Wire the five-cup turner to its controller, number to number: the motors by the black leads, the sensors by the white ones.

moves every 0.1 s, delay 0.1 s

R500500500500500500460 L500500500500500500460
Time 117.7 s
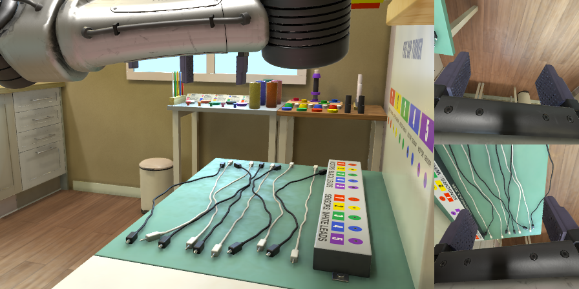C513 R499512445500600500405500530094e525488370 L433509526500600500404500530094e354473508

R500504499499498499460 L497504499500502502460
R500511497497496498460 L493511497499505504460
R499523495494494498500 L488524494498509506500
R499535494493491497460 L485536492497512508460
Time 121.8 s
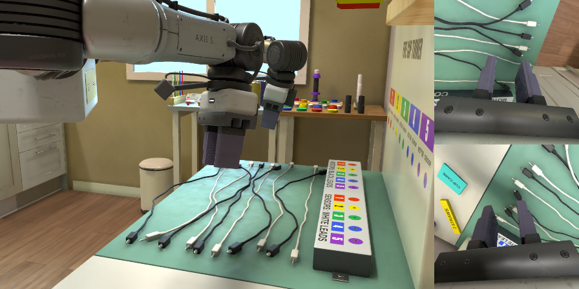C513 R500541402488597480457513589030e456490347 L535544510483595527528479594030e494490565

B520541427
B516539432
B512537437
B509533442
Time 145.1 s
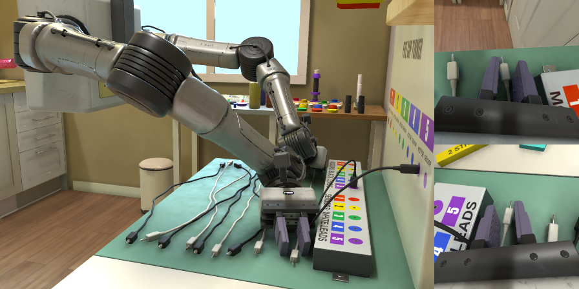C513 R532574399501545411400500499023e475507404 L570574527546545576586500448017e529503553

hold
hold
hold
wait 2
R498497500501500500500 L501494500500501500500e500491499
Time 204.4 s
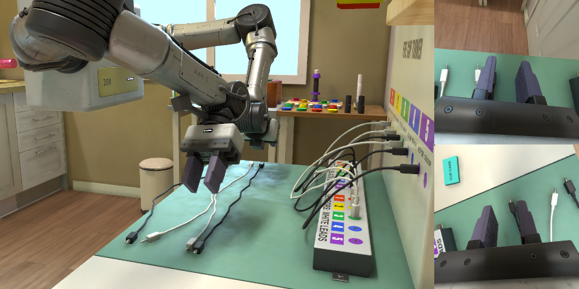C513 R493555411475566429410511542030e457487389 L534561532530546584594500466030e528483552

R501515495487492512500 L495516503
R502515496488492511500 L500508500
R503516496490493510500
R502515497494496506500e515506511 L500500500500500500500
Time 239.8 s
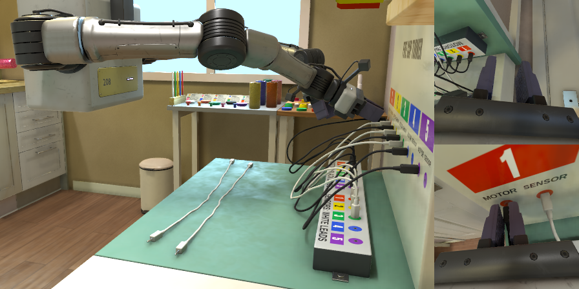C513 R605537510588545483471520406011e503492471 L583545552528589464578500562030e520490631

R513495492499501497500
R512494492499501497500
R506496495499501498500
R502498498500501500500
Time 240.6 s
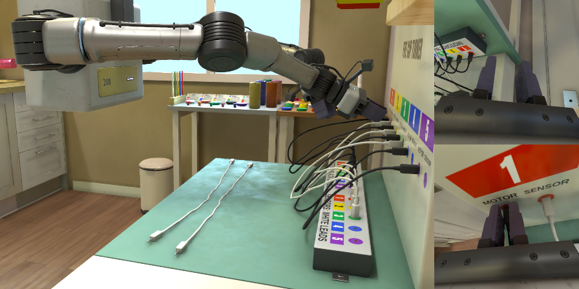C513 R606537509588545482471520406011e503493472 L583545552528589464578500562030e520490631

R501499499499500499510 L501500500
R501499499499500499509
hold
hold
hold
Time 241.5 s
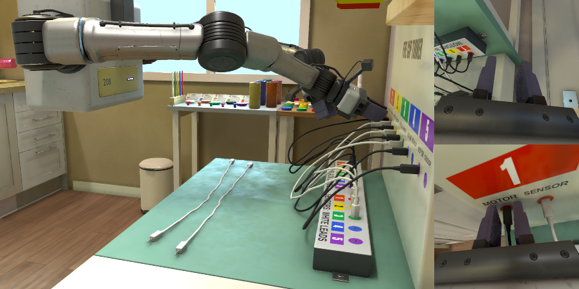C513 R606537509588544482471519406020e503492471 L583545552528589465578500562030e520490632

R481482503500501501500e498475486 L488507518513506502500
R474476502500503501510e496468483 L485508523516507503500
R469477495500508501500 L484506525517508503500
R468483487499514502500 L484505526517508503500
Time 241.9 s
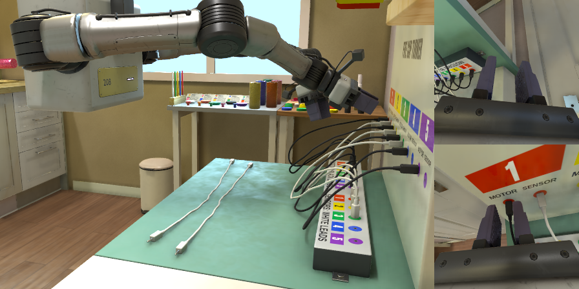C513 R599530510588544481470519407020e502484466 L578548559524595478583492555030e519488633

R471492482499517502500 L485504527517508504500
R474498480499518502500 L485502527517508504500e497490503
R474502479499519503500 L486501527517508503500
R473503479499520503500 L487499527517508503500
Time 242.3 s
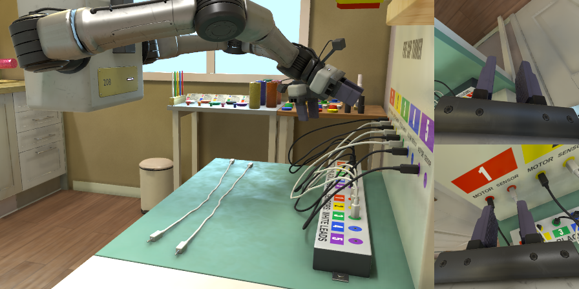C513 R586525503579546459447517417030e501476462 L571549571517599502590484540030e517484635

R471503480499520503500 L488498527517508503500
R471502482499519502500 L489496526516507503500
R475501485499517502500 L492496522514506503500
R481501489499513502500e500497502 L495496517511505502500
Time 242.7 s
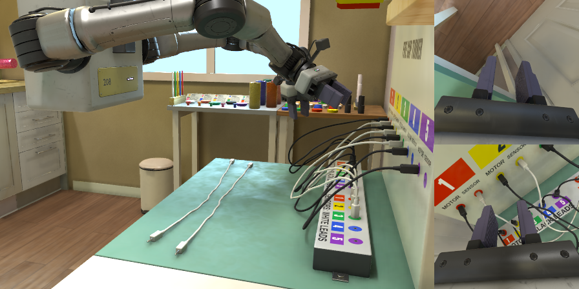C513 R574526495564548439426514434030e500476460 L566548582514596523595480526030e515482637

R490501494499508501500 L498498509507503501500
L499499503
hold
hold
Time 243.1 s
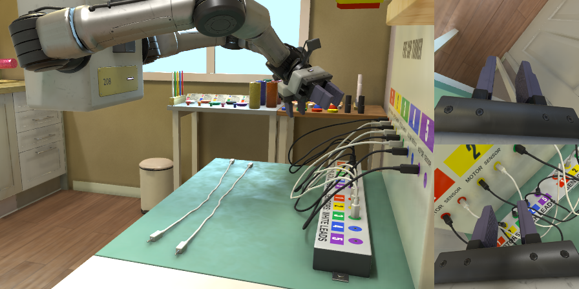C513 R570526493557548433420512441030e500475461 L565547586514594531596479520030e515481637

B500499500
B500493500
B500483500
B499470500
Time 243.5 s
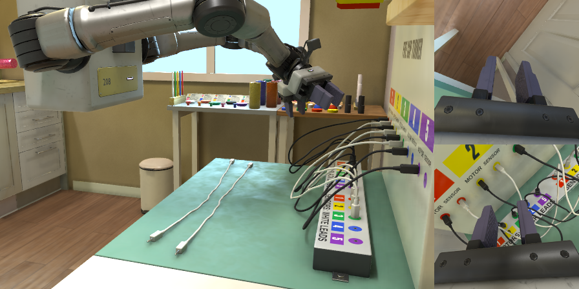C513 R570526491557548433420512441030e500475458 L565547584514594531596479520030e514481634

B499457500
R498500497 B499447500
B498440500
B498435500
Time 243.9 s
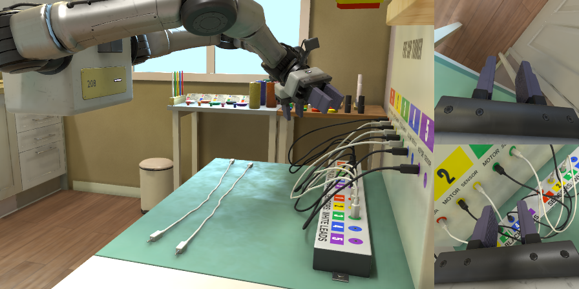C513 R564526470557548433420512441030e493475438 L558547563514594530596479520030e508481614

B498433501
B498434501
B498438500
B498444500
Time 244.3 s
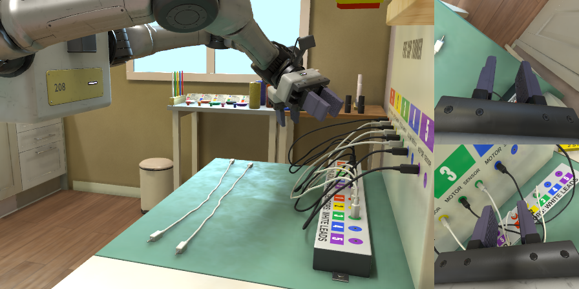C513 R556526447557548433420512441030e487475418 L551547539514594530596479521030e502481594

B498452500
B499463500
B500475500
B500488500
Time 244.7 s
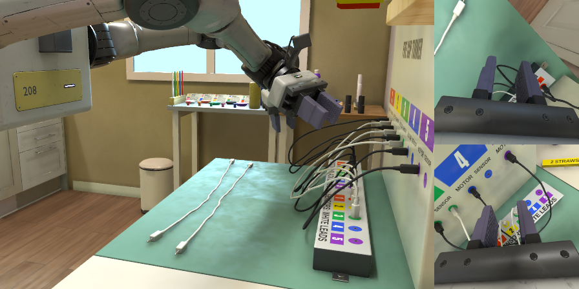C513 R550526428557548433420512441030e481475398 L545548521514594530596479521030e496481574

hold
hold
hold
hold
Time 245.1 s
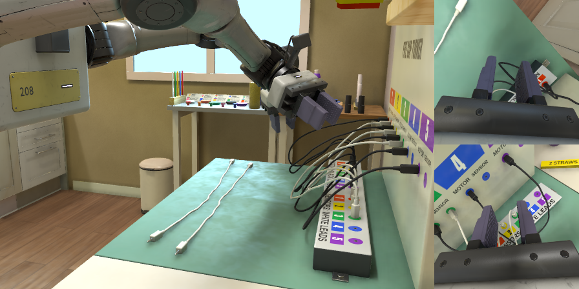C513 R550526428557548433420512441030e480475396 L545547521514594531596479521030e495481572

hold
hold
hold
hold
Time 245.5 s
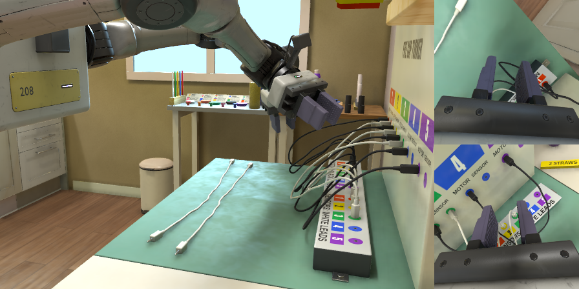C513 R550526427557548433420512441030e480475395 L545547520514594530596479521030e495481572

R490500495500504501500 L495498505504502501500
R478500490499510501500 L488496510509504502500
R465500485499514501500 L478495515513506502500
R455502483499517502500e495484493 L471496517515507502500
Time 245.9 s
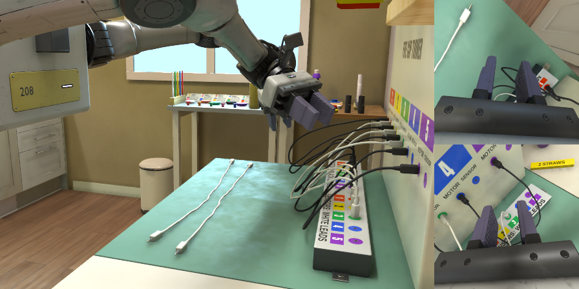C513 R544526425550548428415511448030e480474394 L542546523514592538597479515030e494481572

R448507481499519503500e494475500 L468501517516508503500
R447513483499519503500e494474507 L469508516517508504500
R449520485499518502500e495480510 L472514514516507503500
R450526487499518502500e499495507 L476516512515507503500
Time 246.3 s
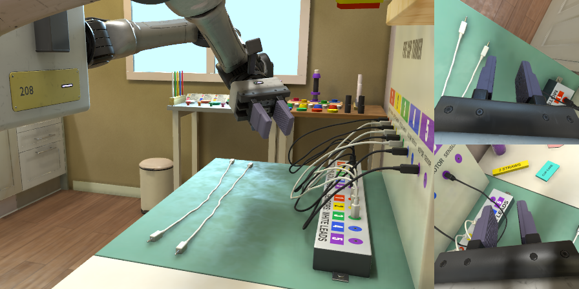C513 R521531417527548417404508473030e477465394 L527549530516580558598482498030e493480574

R453530487499519503500e501502506 L483516509516507503500
R458532486499519503500e504511502 L491515506517508503500
R463532485499519502500e505518497 L498515502517508503500
R465533486499520502500 L501515501516508503500
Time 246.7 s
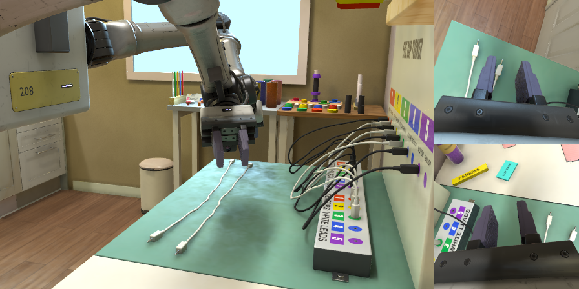C513 R505542412506547412400505496030e478466395 L523554533519567572598488485030e496482570

R467532488499520503500 L502515499516508503500
R468531490499519503500 L504513499516507503500
R472531493499517502500 L504515499513506503500
R477530497499514502500 L503516500509504502500
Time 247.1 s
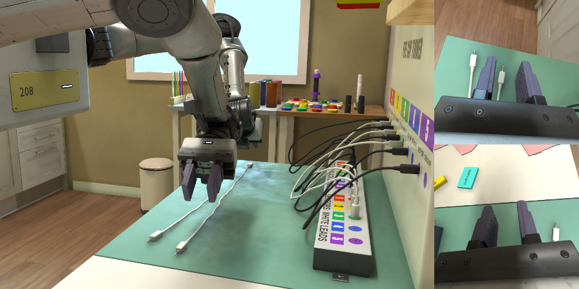C513 R490557406477545414403501526030e481480390 L524561533526549584596498472030e504487557

R486524500500509501500 L501513501e506507487
R494516500 L500508501
R500507500 L501503500500500500500
hold
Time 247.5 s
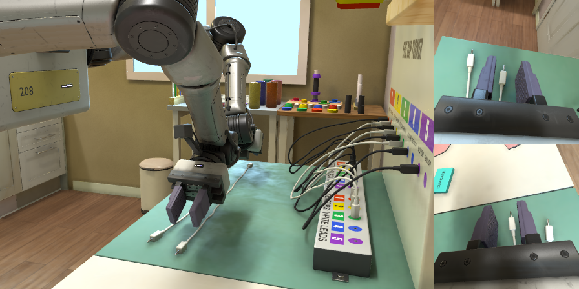C513 R487565406470545416406501534030e481487390 L524565533527545585595500470030e506489554

R500500501 L500500500
hold
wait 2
R499504500500498501488 L500504501500501500488
R498510499500497501500 L501509502
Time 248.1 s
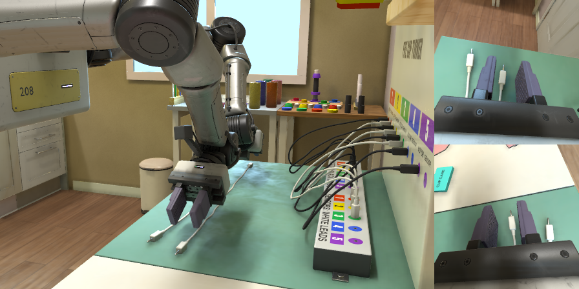C513 R487565406470545416406500533030e481487390 L524565533527545585595500470030e506489554

R498518500 L500517502500501500500
R500522500e502516507 L500521501
R500519500e501512506 L500519500
R500514499 L500513499
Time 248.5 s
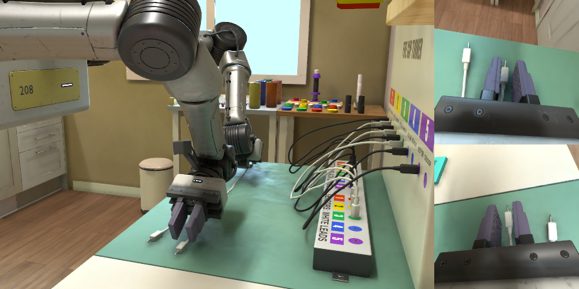C513 R486573406472545415405500531018e482493392 L525573534528545585595500469018e507494552

L500507500
R500501500 L500501500
hold
R500501500501499500482 L500501500500500500482
hold
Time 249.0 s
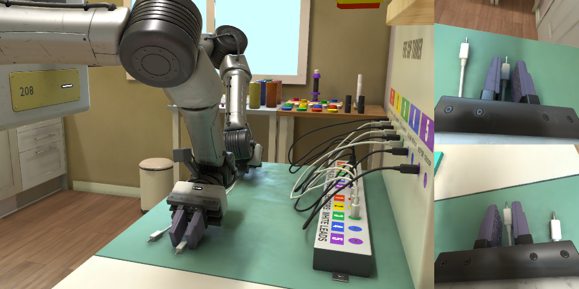C513 R486574406472545415405500531018e482494392 L525574534528545585595500469018e507495551

R500501500500500500500
L500501500499500500500
hold
hold
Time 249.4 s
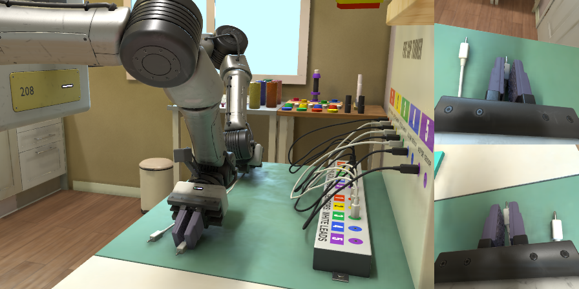C513 R486574406472545415405500531010e482494392 L525574534528545585595500469010e507495552

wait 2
R499495501502501499500 L501494500500502500500
R499488503503502497500 L504484498500504500500
R500481506506504493500 L514469494500510500500
R502477508510506490500 L523458488500515500500
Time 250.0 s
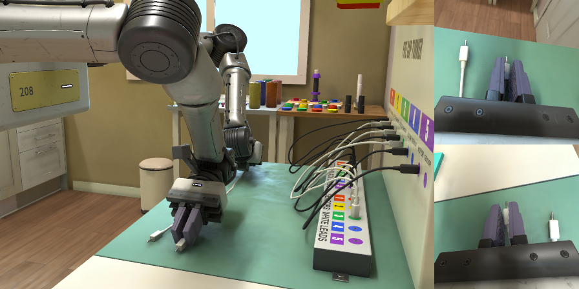C513 R486571407472548417405502532010e481490390 L526570533532545583594500465010e506490553

R507475504512508489500 L527455480500518499500e497464499
R511475498512508489500 L528456472500518499500e499464491
R514476492511508489500 L528458467501518499500
R516477490510507489500 L528459464501517499500
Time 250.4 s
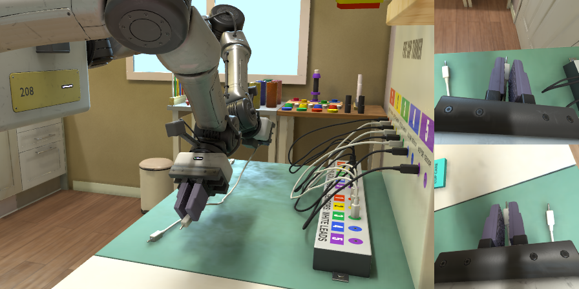C513 R489561408473565429410510543010e478479379 L537552524552545573582499442010e505476551

R518477490510507489500 L526461463500517500500
R518476491510507489500 L525460462500517500500e497481492
R520474491511507489500e484479476 L524462460500517499500e498486495
R522472491512508488500e484480477 L524466458500518499500
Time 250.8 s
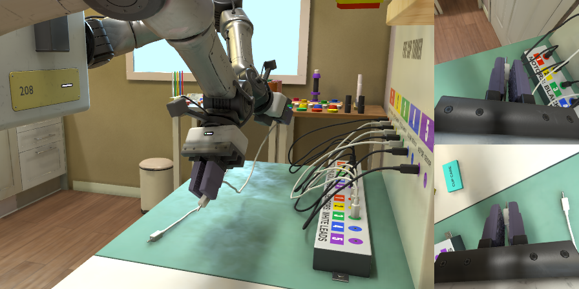C513 R496552404477577441417516553010e474472371 L547537510566544560567500426010e505468548

R525472490512508487500 L524476454500519499500e503496486
R527475490512508487500 L524487450500520499500e506504486
R528486490512508487500 L522496449500520499500e509514485
R529497490513509487500 L521498448500520499500e509516484
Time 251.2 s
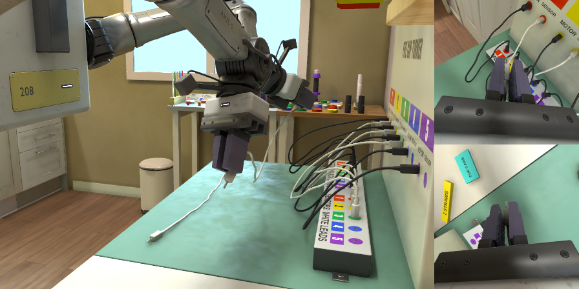C513 R507540400488591460428520567010e466465359 L558526489582543537542499409010e507468541

R530504490513508487500 L519500447500521500500
R532506490513508487500 L516500446500521500500
R532505490513508487500 L514500446500521499500
R533503490513509486500 L512501447500520499500
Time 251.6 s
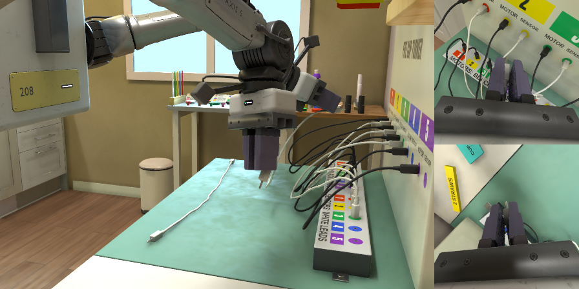C513 R519541396500597476439519577010e464469353 L565525469589543516518500402010e509470534

R534501489513509486500e494510488 L507501451500520500500
R534500489512508486500 L503501456500521500500
R534503490512508487500 L499500465500520500500
R534509493513508487500 L496501473500518500500e500498497
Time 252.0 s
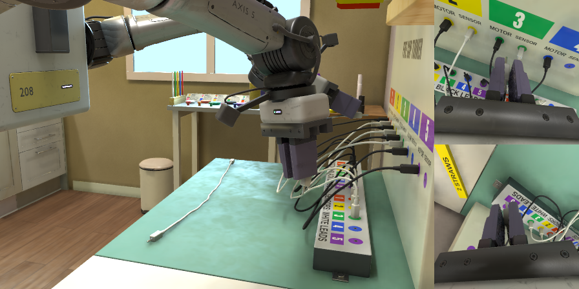C513 R534542391519598495455513588010e462476347 L569525447590542486485500401010e511472525

R532519500513509486500 L496501484500512500500
R529529508513508487500 L498501493500506500500
R525534516511506489500
R521533520508505492500e511522513
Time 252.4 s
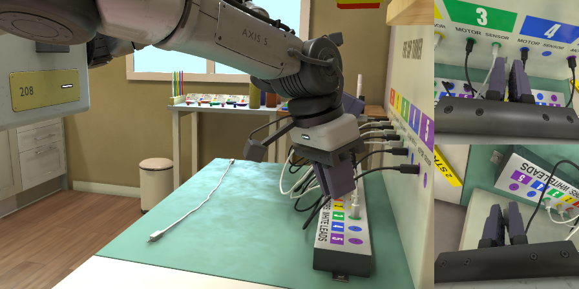C513 R546549391535593508466505594010e463484347 L568525440587542473470500404010e511471525

R516523527504503495500
R513513532
R509505528
R506503520
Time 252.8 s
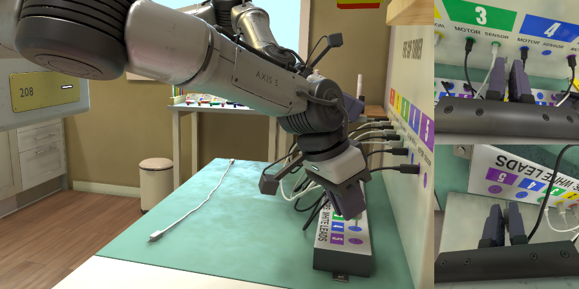C513 R554558401543589513471500596010e468491354 L568525441587542473470500405010e511472525

R502501510
hold
hold
hold
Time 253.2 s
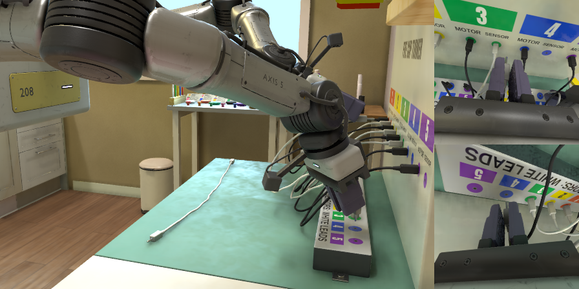C513 R555559407543590513471500596010e471492358 L568525441587542473470500405010e511472525

R501504500
R501508501500500499500
R501509501
R500507501
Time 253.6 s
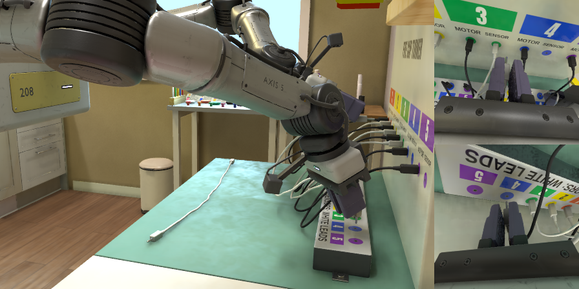C513 R555561407543589513471500596010e471493358 L568525441587542473470500405010e511472525

R499507500
R499508500500500501500
R498511499
R497514498499500502500
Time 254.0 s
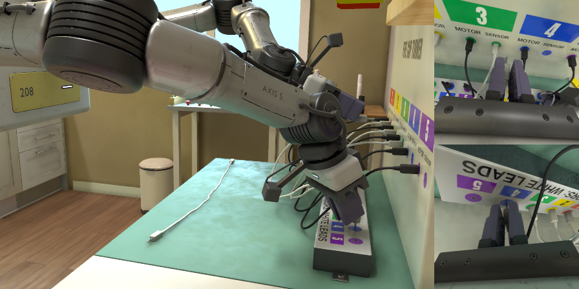C513 R555564407543589513471500596010e471495359 L568525441587542473470500405010e510472525

R496515498499500503500
R495515498499500504500
R497507498499500502500e502501503
R499502499499500500500e501497502
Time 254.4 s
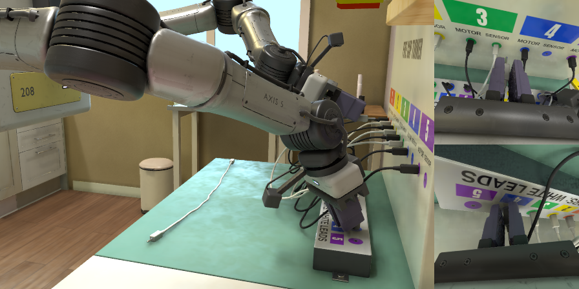C513 R555566407543589514470499595010e471496359 L568525441587542473470500405010e511472525

R499501499
hold
hold
R500501499500501500510
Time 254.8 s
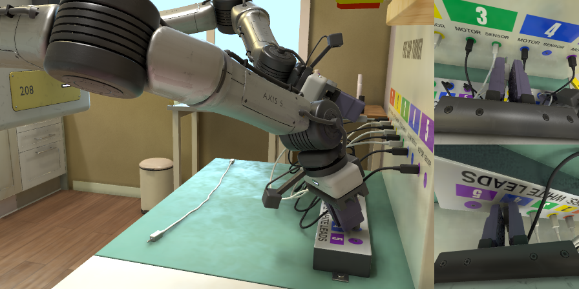C513 R555566407543589514470500595010e471496359 L568525441587542473470500405010e511471525

hold
hold
hold
hold
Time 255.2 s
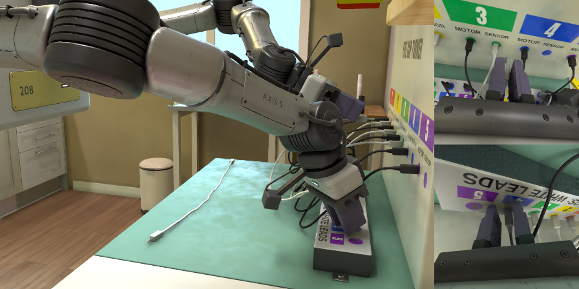C513 R555566407543589513471500596020e471496359 L568525441587542473470500405010e511471525

hold
R499495500
R497487499
R493475498 L500500499
R490461497 L500500498
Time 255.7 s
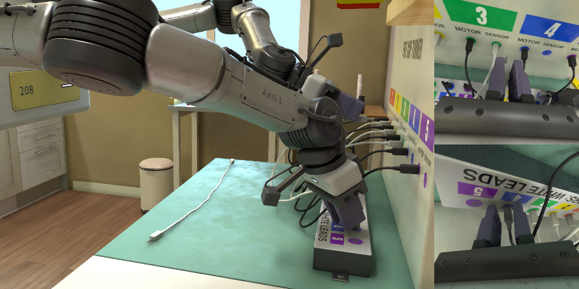C513 R555564407543589513471500596020e471494358 L568525441587542473470500405010e511471525

R485453493500500500510e487469482 L498500492
R480453488e483467479 L494500482
R474462480e476471473 L490500470
R468473471 L488500460
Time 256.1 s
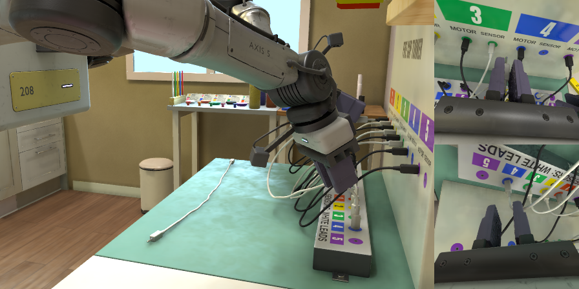C513 R547544403544589513471500596021e463480348 L566525436587542473470500405010e511472519

R466485467 L490504456
R470494469 L495511458
R478500478 L504517467
R489501489 L514523480
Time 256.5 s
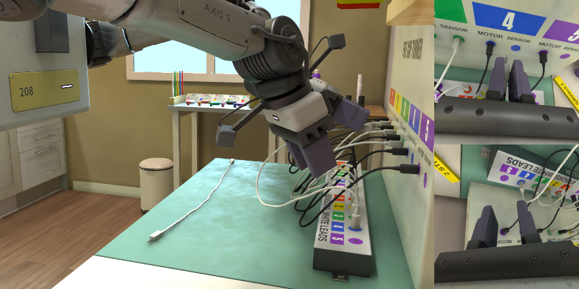C513 R534538390544589513471500596030e451477335 L563528418587542473470500405010e511477503

R496501497 L518523490
L515518496
R500500500 L508510498
L503504499
